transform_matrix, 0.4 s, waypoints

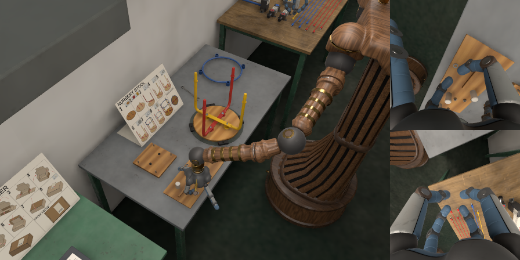R 540 -485 389, 0 0 -100, 43 -90 0, 40, tips 0 -30 179, 30 0 179, 0 30 179, -29 0 178. L 445 820 54, -1 -1 -100, 31 95 -2, 22, tips 0 21 163, 144 0 159, 0 -21 163, -146 0 157. Base. Camera -42 1617 1579, 35 -55 -75, -84 -54 1
right matrix: 0.903 0.430 -0.002 0.540 0.430 -0.903 0.000 -0.485 -0.002 -0.001 -1.000 0.389; gripper: 0.040; thumb: 0.000 -0.030 0.179; index: 0.030 0.000 0.179; middle: 0.000 0.030 0.179; ring: -0.029 0.000 0.178
left matrix: -0.952 0.305 -0.008 0.445 0.305 0.952 -0.013 0.820 0.003 -0.015 -1.000 0.054; gripper: 0.022; thumb: 0.000 0.021 0.163; index: 0.144 0.000 0.159; middle: 0.000 -0.021 0.163; ring: -0.146 0.000 0.157
base: 0.000 0.000 0.000

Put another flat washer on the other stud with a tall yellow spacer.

right matrix: 0.903 0.430 -0.001 0.539 0.430 -0.903 0.002 -0.485 0.000 -0.003 -1.000 0.389; middle: 0.000 0.030 0.178
left matrix: -0.952 0.307 -0.004 0.447 0.307 0.952 -0.004 0.819 0.003 -0.005 -1.000 0.007; index: 0.147 0.000 0.156
